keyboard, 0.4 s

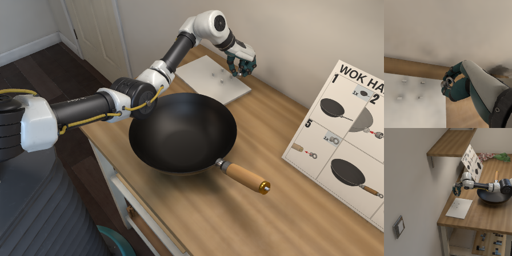R 140 658 851, 0 100 -1, 98 0 20, 15, tips 15 31 124, 24 61 125, 6 62 125, -10 42 56, -22 42 51. Base. Camera 732, -2 74 68, 100 3 0

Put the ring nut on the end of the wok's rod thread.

> a1 r3 x15
